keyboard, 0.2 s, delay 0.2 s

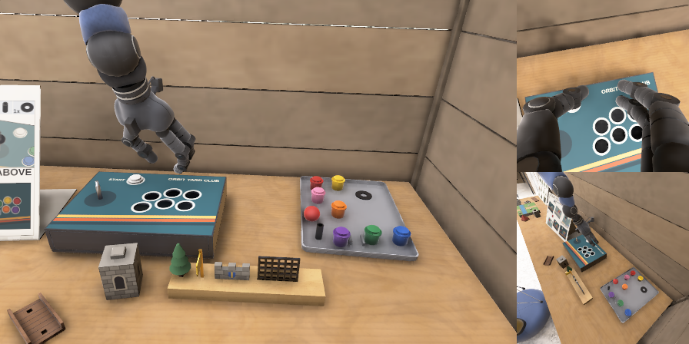R -193 330 679, 12 90 41, 96 -1 -28, 48, tips 0 -36 176, 15 34 178, -15 35 178. Base. Camera 443, 1 47 88, 100 -3 0

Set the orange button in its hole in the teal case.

> d49 s5 e1 l1
